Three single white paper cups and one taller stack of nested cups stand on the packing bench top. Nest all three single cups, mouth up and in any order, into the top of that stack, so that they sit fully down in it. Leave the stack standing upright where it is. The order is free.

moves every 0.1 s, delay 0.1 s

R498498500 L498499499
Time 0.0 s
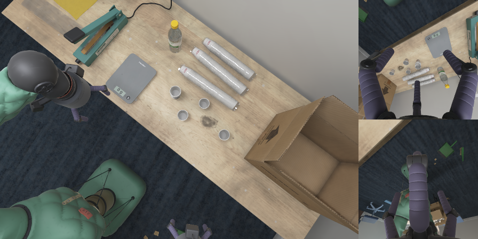C583 R512670182500600500579500439102e447599122 L436655283500600500421500561102e370615229

R498501500 L498501499
R498508500e502510503 L498509499e503512502
R498517500e502519502 L498517500e502520502
R498524499e502526502 L498524500e502528502
R499523500e502528502 L498524500e503530502
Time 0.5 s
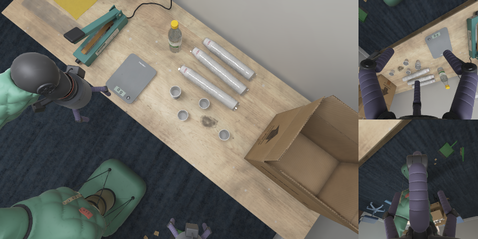C583 R511674182500600500579500439102e447604123 L436659283500600500421500561102e369619229

R499517500e502523502 L498518499e504526501
L498509499
hold
hold
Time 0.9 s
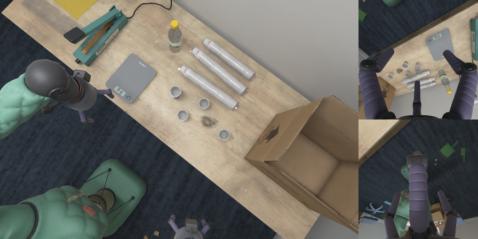C583 R512680182500600500579500439102e447609123 L437665283500600500421500561102e370625229

hold
hold
hold
R504505510502507497478 L507508499502508497478
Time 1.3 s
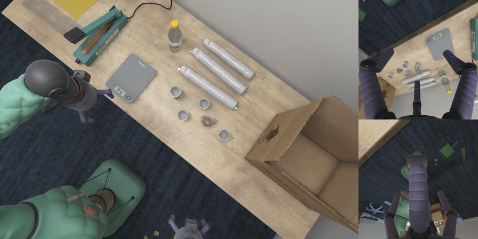C583 R512680182500600500579500439102e448609123 L437665283500600500421500561102e370625229

R510512522505515495500 L517517498504516494500
R518521537508524493500 L529527496507525491500
R524526547511530492500 L535533496509530490500
R527530553514533491500 L540537496511533489500
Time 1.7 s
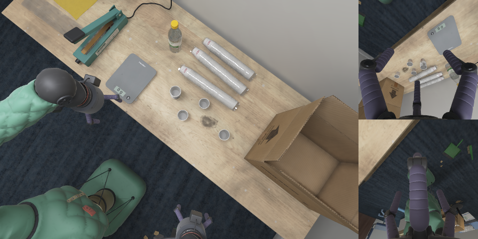C583 R517686192507600506563501422082e451612127 L445673282508600505438501578095e369624228

R528531555516535491500 L541538496513534489500
R528531556518535492500 L541538496515535489500
R528531556519535493500 L541537495516535490500
R529531557520535494500 L541537495518534491500
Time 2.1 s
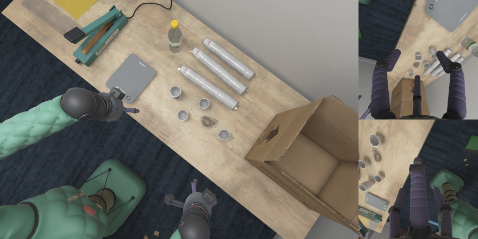C583 R527697211521596519528513405080e456618136 L459687281523596515473492596080e369623227

R529531557522535495500 L541537495519533492500
R529531557523534496500 L541538496520533493500
R528531556524533497500 L541537496521532494500
R528531555525532498500 L541538496522532494500
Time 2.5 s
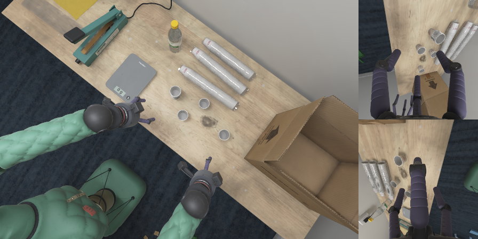C583 R537708230534589531490536407080e462627147 L474700280538590523509471595080e374627227

R528533554526531499500 L541538496524531495500
R529534552528529500500 L540538497525530495500
R528535550528528501500 L540539497526529496500
R526533541526524501500 L540538500527528497500
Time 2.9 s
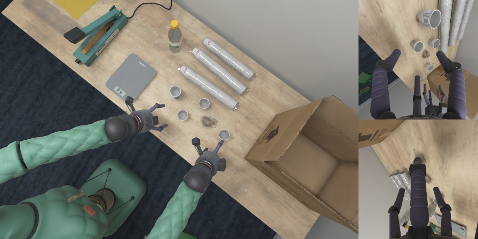C583 R547721248546578542460561431080e467640159 L488713279551580531538446575080e381633228

R521530532522520501500 L538538501528526498500
R513519518515512501500 L533536503526523498500
R505509508508506500500 L527530503523519498500
L516519503515513499500
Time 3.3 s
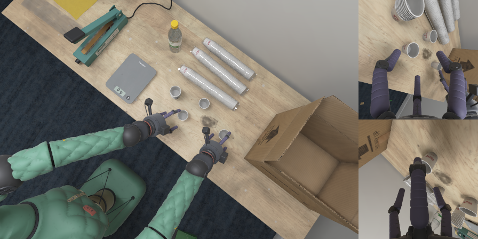C583 R553729257553570548448571453080e469651165 L500726280562569538554428543080e388645228

R498498500 L507508501
L501501501503502499500
L499499500
hold
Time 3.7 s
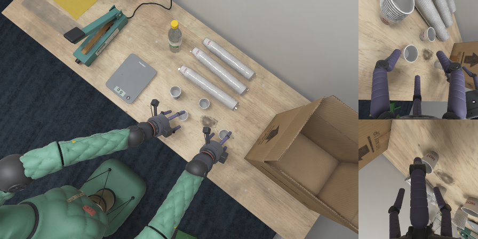C583 R552729257553570548448572453080e469652165 L502729281564566539556425534080e390648229

hold
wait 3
R497496499 L496497499
hold
L496497499
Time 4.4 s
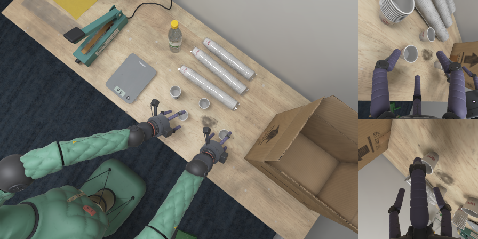C583 R553729257553570548448572453080e469651164 L502729281564566539556425534080e389648229

hold
hold
L499500500
L504506503
L511514507500500500491
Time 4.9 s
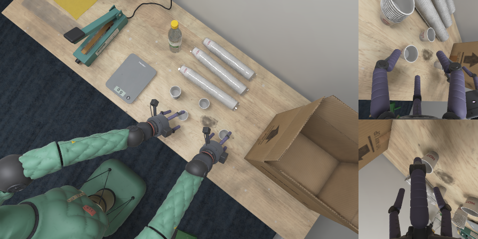C583 R552729257553570548448572453080e469651164 L502728281564566539556425534080e390649229

L516520510
L518522511
L515518510
L511512507
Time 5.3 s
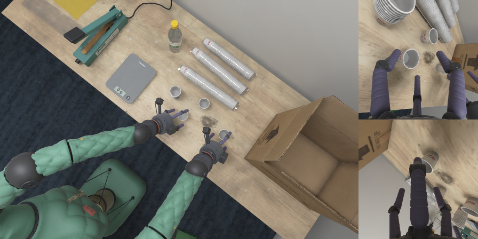C583 R552729257553570548448572453080e469651164 L508736285564566539557425534079e396658230

L506506504
hold
L499499500
L498498499500500499481
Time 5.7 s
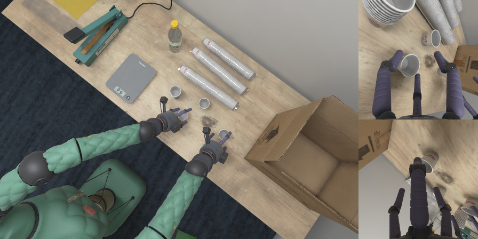C583 R552729257553570548448572453080e469651164 L510738286564566539556425534071e398661231

hold
hold
hold
hold
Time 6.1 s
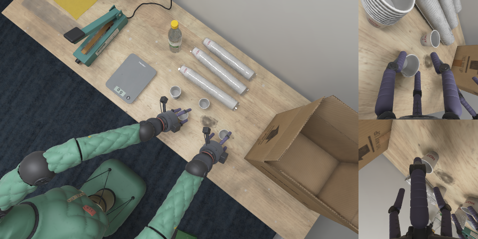C583 R552729257553570548448572453080e469651164 L511738286565566539556425534055e397661231

hold
hold
hold
hold
